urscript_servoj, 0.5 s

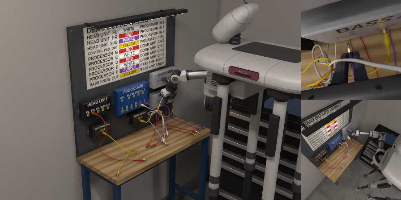R joints 78 96 -98 107 80 -59 34, 774 -199 165, 43 1 -91, 0 -100 -1, 11. Torso joints 671. Camera -781 1483 1117, 65 -66 -38, -71 -71 0
servoj([1.3551, 1.6735, -1.7083, 1.8741, 1.3941, -1.0281, 0.5891])
rq_move(229)
set_torso([0.671])

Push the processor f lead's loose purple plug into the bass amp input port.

servoj([1.3068, 1.6549, -1.7050, 1.8058, 1.3862, -1.0210, 0.5709])
rq_move(254)
